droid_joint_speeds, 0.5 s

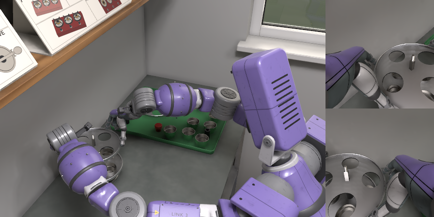R joints 135 -5 -84 54 65 -74 83, 676 143 144, 8 33 -94, 97 -26 -1, 73, tips 11 -14 120, 15 104 124, 6 44 74, -10 40 66. L joints 127 46 -69 56 91 -71 13, 696 303 143, -3 -33 -94, -100 4 1, 72, tips 15 12 123, 15 -106 123, 6 -44 74, -10 -40 66. Torso joints 302. Base. Camera -130 770 952, 55 -61 -57, -75 -66 0

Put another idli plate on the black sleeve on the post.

[-0.15, 0.04, -0.11, 0.12, -0.11, 0.11, 0.13, 0.40, 0.004, 0.010, 0.006, 0.000, -0.011, 0.000, 0.000, 0.000, 0.000, 0.000, 0.000, 0.000, -0.21, 0.07, 0.01, 0.13, -0.02, 0.17, 0.01, 0.42, -0.016, 0.012, -0.002, -0.012, 0.005, 0.001, 0.000, 0.000, -0.005, 0.000, 0.000, -0.006, 0.005, 0.000, 0.000, 0.000]
